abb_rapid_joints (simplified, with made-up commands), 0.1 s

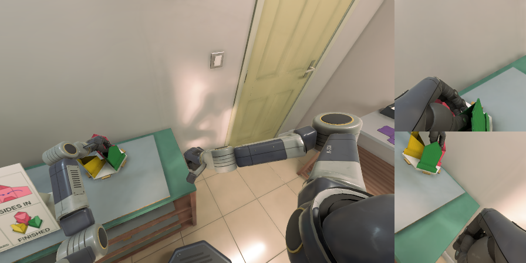R joints 46 86 -112 121 32 -49 72, 430 -66 144, 9 9 -99, 88 47 12, 0, tips 21 44 81, 17 48 125, 6 44 74, -10 40 66, -22 39 59. L joints 24 36 -5 75 24 -68 -8, 638 317 122, 18 -22 -96, -98 -13 -15, 0, tips 15 -41 124, 23 -53 125, 6 -52 125, -10 -43 56, -22 -42 51. Torso joints 590. Base. Camera 114 -19 675, 70 -17 -70, -23 -97 0
T_ROB_R: MoveAbsJ [45.7,86.2,-112.1,121.0,32.1,-49.1,72.5], v10, fine, tool0;
T_ROB_R: g_MoveTo 0.0;
T_ROB_R: Set_thumb [21.4,43.7,80.5];
T_ROB_R: Set_index [17.2,47.9,124.6];
T_ROB_R: Set_middle [5.9,43.8,74.4];
T_ROB_R: Set_ring [-10.1,39.9,66.0];
T_ROB_R: Set_little [-22.4,39.1,59.5];
T_ROB_L: MoveAbsJ [23.8,36.2,-4.7,74.6,24.2,-67.6,-8.1], v10, fine, tool0;
T_ROB_L: g_MoveTo 0.0;
T_ROB_L: Set_thumb [14.6,-40.8,124.1];
T_ROB_L: Set_index [22.5,-52.8,124.9];
T_ROB_L: Set_middle [6.1,-52.2,124.9];
T_ROB_L: Set_ring [-10.3,-43.2,56.1];
T_ROB_L: Set_little [-22.2,-42.1,51.1];
Set_torso [589.7];
Set_base [0.0,0.0,0.0];

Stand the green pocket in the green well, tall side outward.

T_ROB_R: Set_thumb [21.4,44.1,80.7];
T_ROB_R: Set_index [17.0,47.9,124.8];
T_ROB_R: Set_middle [5.9,43.6,74.8];
T_ROB_R: Set_ring [-10.2,39.8,66.6];
T_ROB_R: Set_little [-22.3,39.2,59.5];
T_ROB_L: MoveAbsJ [23.7,42.0,-4.0,65.0,25.5,-70.7,-7.3], v400, fine, tool0;
T_ROB_L: Set_thumb [15.8,-55.7,118.3];
T_ROB_L: Set_index [21.3,-45.7,122.1];
T_ROB_L: Set_middle [5.5,-44.8,121.2];
T_ROB_L: Set_ring [-10.6,-42.6,55.6];
T_ROB_L: Set_little [-21.7,-41.7,51.0];
